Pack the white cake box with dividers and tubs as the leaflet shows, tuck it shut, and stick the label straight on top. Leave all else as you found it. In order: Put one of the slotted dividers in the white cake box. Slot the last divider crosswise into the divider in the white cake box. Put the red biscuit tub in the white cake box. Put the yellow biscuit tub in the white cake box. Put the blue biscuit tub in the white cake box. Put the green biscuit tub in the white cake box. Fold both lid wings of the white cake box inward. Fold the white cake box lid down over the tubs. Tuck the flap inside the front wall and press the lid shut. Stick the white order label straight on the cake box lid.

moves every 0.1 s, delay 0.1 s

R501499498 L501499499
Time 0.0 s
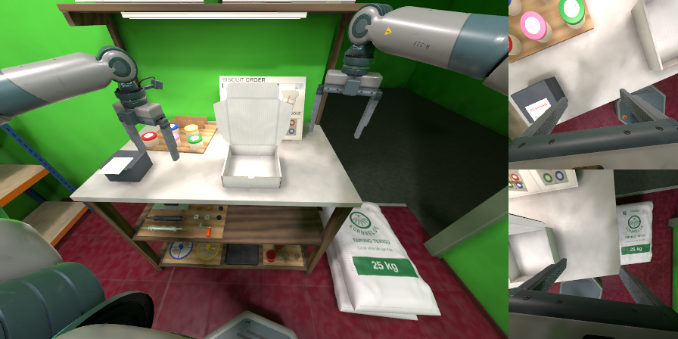C542 R566577374500600500595500468128e608522300 L419595369500600500595500468128e358540311

R512507500
R529519503
R546531506
R555537507
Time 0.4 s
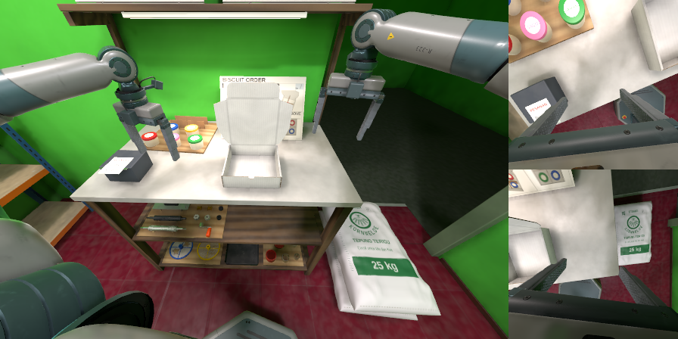C542 R573582375500600500595500468128e612525300 L420595369500600500595500468128e358540311

R557539507
R557539507
R546531505
R528519503
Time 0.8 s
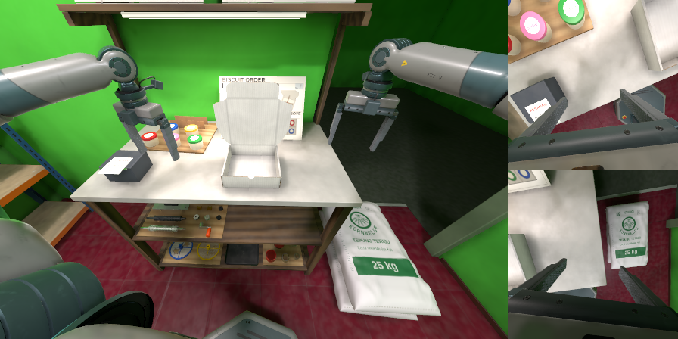C542 R591595377500600499595500468128e620534297 L419595369500600500595500468128e358540311

hold
hold
hold
hold
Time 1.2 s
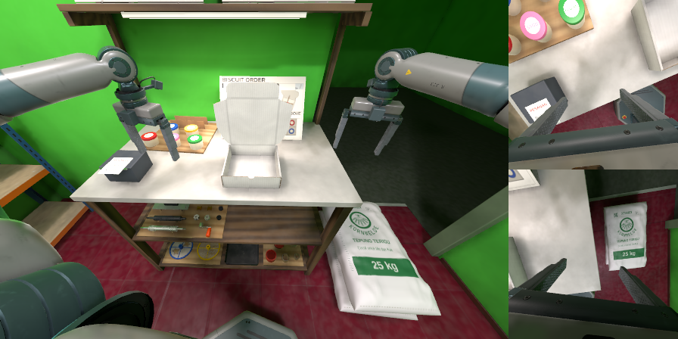C542 R594597378500600500595500468128e621535297 L419595369500600500595500468128e358540311

hold
hold
R501498498
hold
R501498497
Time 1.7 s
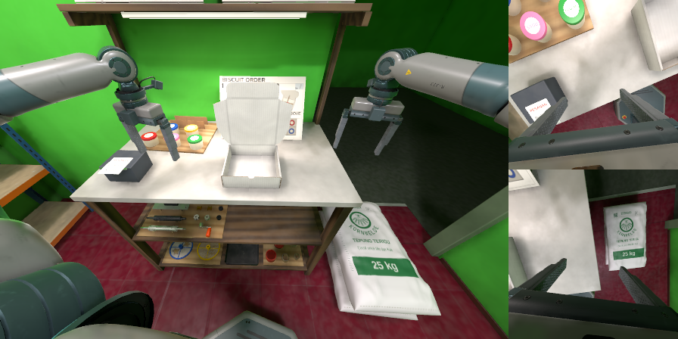C542 R594597378500600500595500468128e621535297 L419595369500600500595500468128e358540311

R501498498
hold
hold
hold
B501501500
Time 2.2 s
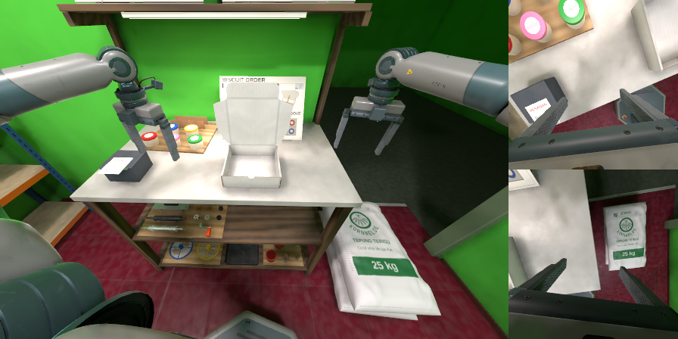C542 R594596378500600500595500468128e621535297 L419595369500600500595500468128e358540311

B504507499
B509519496
L499500500 B515532493
B521544491
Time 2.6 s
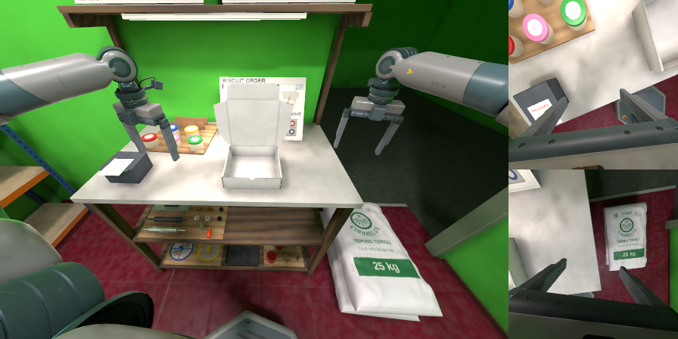C542 R593596378500600500595500468128e618535299 L419594369500600500595500468128e355540315

B525552490
L498500500 B528557489
B528558489
B527556489
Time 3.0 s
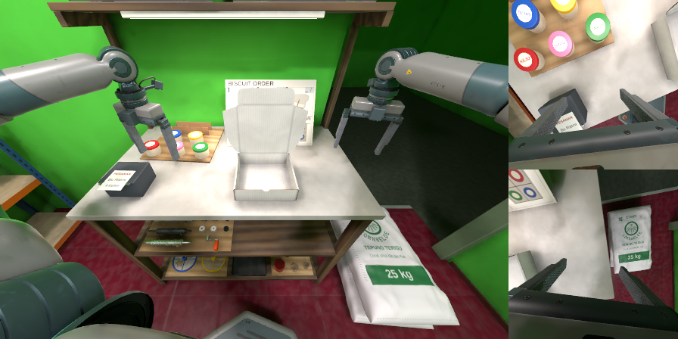C542 R594596378500600500595500468128e619535299 L419595369500600500595500468128e356540314

B525551490
B521543492
B516533494
B510521496
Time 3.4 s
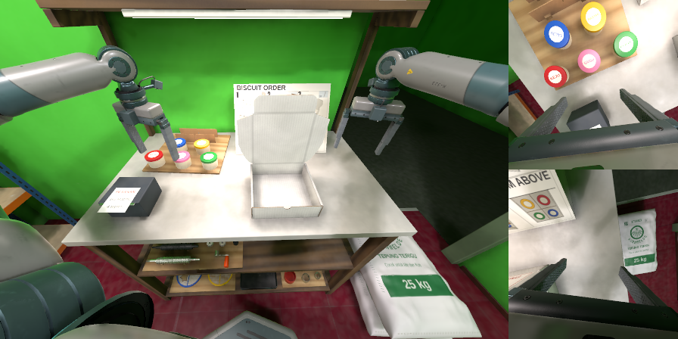C542 R594596377500600500595500468128e621535297 L420595368500600500595500468128e358540312

hold
R502499497
hold
hold
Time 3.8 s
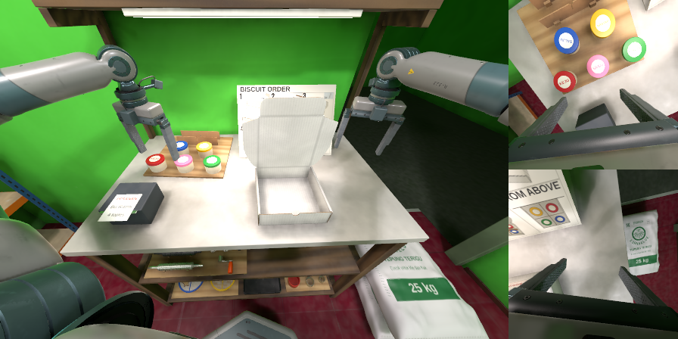C542 R594596377500600500595500468128e622535296 L420594368500600500595500468128e358540311

hold
hold
hold
hold
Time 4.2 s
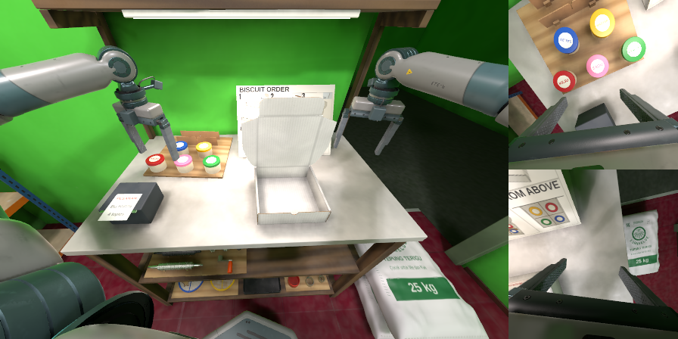C542 R594596378500600500595500468128e621535297 L419595369500600500595500468128e358540311

R501499498 L504501511500508500460
L506504524500516500460
L508507535500522500460
L510507538500524500460
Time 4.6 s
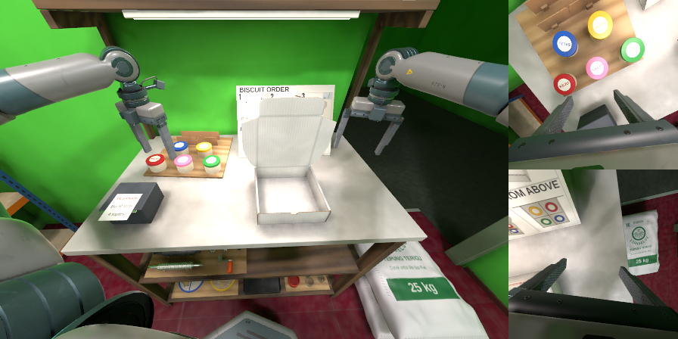C542 R594596378500600500595500468128e621535297 L420596373500600499591499459086e361538315

L510506538501524500460
L510506538501525500476e525490526
L510506538502525500500e526491526
L510506539501525500500e528491526
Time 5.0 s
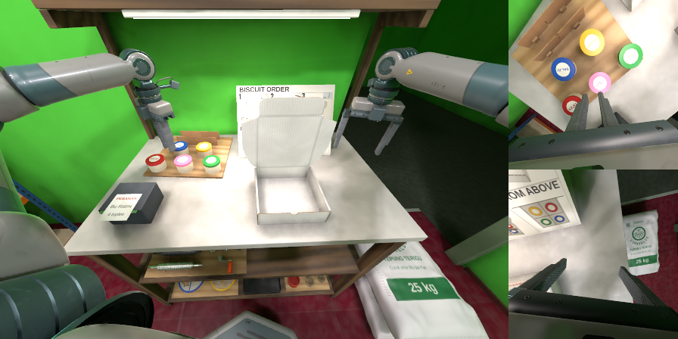C542 R594596378500600500595500468128e621535297 L423598386500600499576499435024e368535323

L510506539501525500500
L510506539501524500500
L510506538502524500500
L510506538502524500500
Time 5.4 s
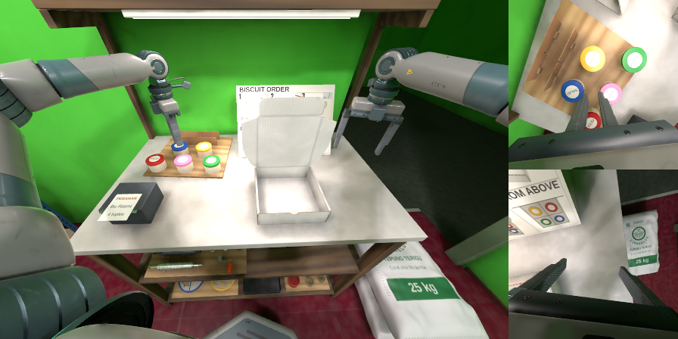C542 R594596378500600500595500468128e621535297 L426601399500600499555499417024e377534331

L509506538502525500500
L510507538501525501500
L510507538501525501500e538504527
L510506539501525500500e540505527
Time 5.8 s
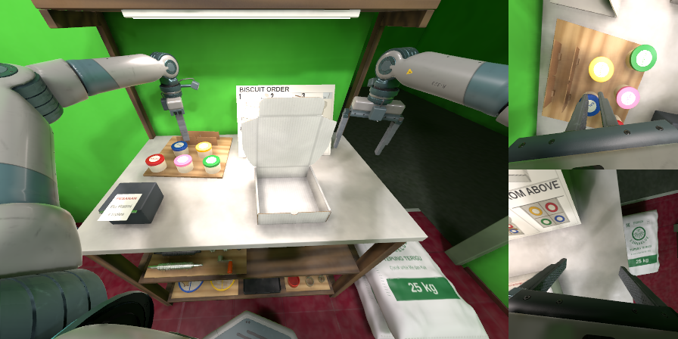C542 R594596377500600500595500468128e621535297 L429603412500600499529499404024e388535339

L510506539501525500500e542507526
L509506536501523500500e541509524
L507504525501517500500
L504501513
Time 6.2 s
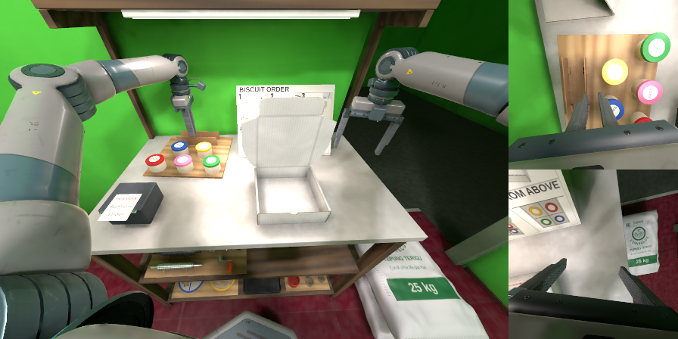C542 R594596377500600500595500468128e621535296 L432606425500600499502499400024e400537347

hold
hold
hold
hold
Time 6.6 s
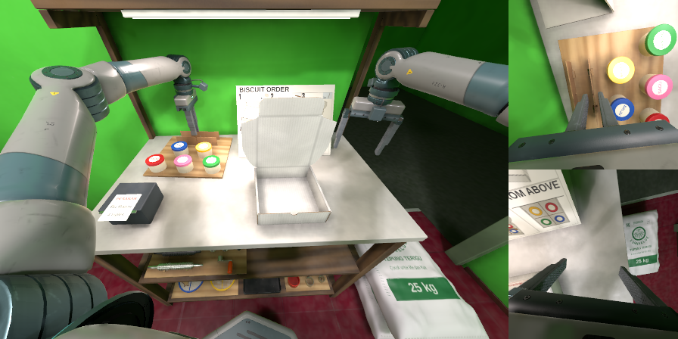C542 R593596377500600500595500468128e621535297 L433606427500600500497500400024e401538347

hold
hold
L501497498
hold
hold
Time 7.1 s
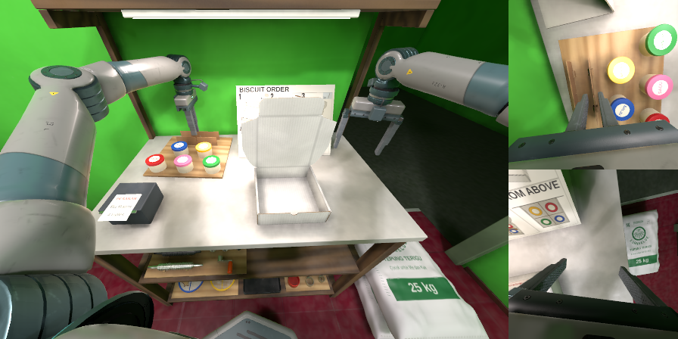C542 R594596377500600500595500468128e621535296 L433606427500600500497500400024e401538347

L501498498
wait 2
L499507498501501500500
L498515499501502500500
L498523499
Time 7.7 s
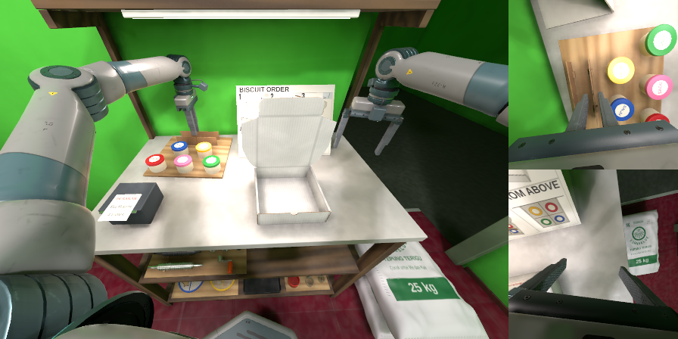C542 R593596377500600500595500468128e621535297 L433608427500600500496500400024e400539347

L499525499
L500523498
L501518498
hold
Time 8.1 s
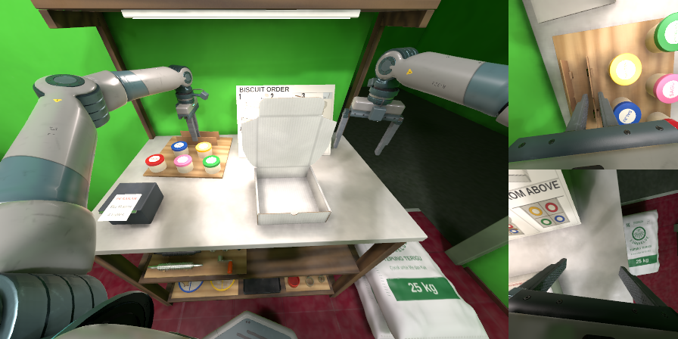C542 R594596377500600500595500468128e621535296 L432616427500600500495500400024e399543347

L501504499
L500500499
L500499499500500500476
hold
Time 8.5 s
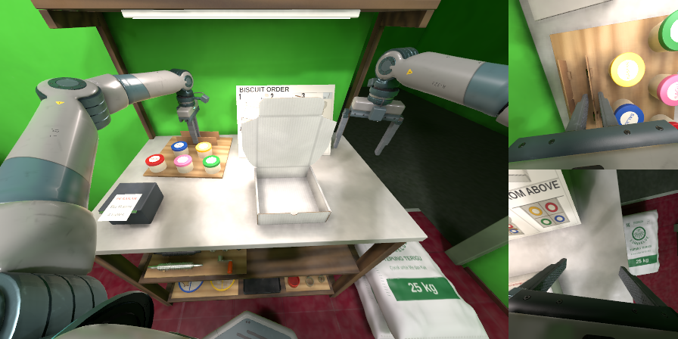C542 R594596377500600500595500468128e621535296 L432617427500600501495501400010e399543347

hold
hold
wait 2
L501489498
L501478498e506491501
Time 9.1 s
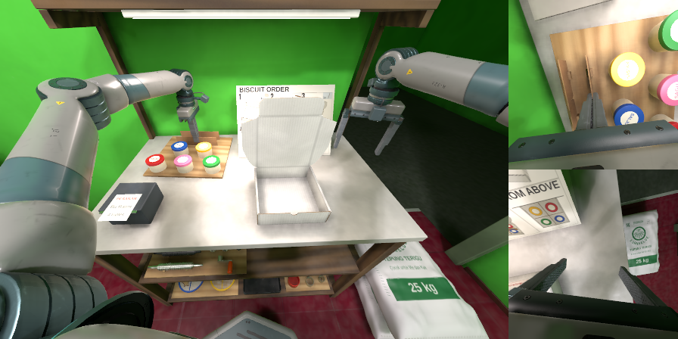C542 R594596377500600500595500468128e621535296 L432617427500600500495500400001e399543347

L501465498e508484501
L501458498e510481501
L500454498
L502453497
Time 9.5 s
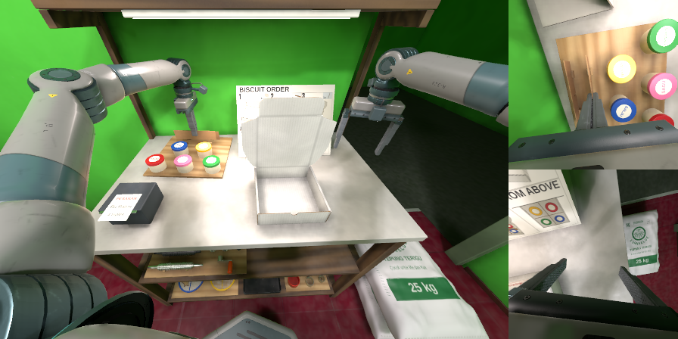C542 R594596377500600500595500468128e621535297 L432605427500600500495500400001e400537347

L506459487
L512468474
L519480457500499501500e478486484
L524490445e473489482
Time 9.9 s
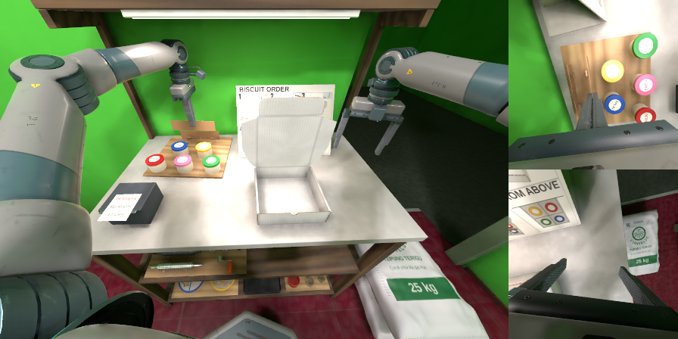C542 R593596377500600500595500468128e621535296 L435594420500600501496501400001e397532343

L528497436e472492481
L530500433499499500500e474496482
L531500433e479497485
L531500433499499499500e483497487
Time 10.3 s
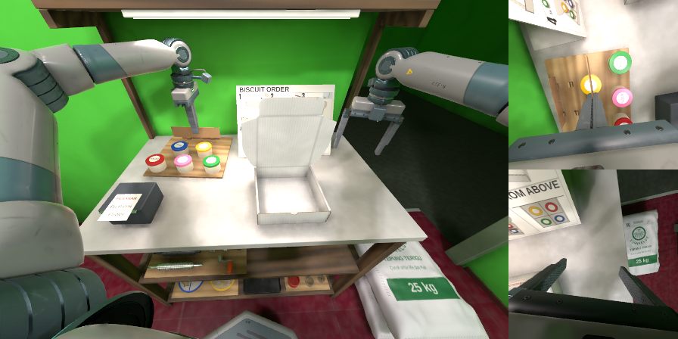C542 R594596377500600500595500468128e621535297 L445593400499600502497502400001e387529337

L531500433499499499500e487496489
L531501432e491495491
L531501432498499499500
L531501432498498500500
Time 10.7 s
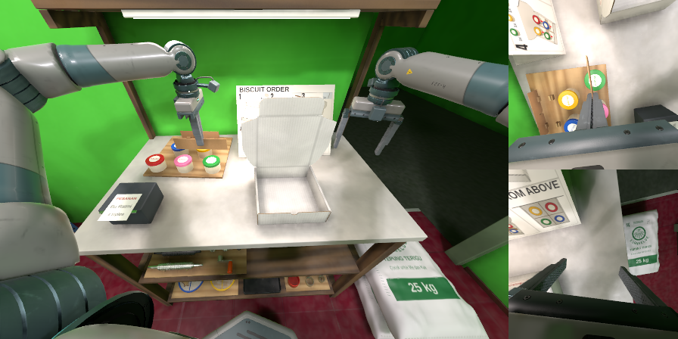C542 R594596378500600500595500468128e621535297 L454594379500600502498502400001e382527333

L531500433
L532500434
L536501436499499499500e515486505
L542502441499499499500e525482510
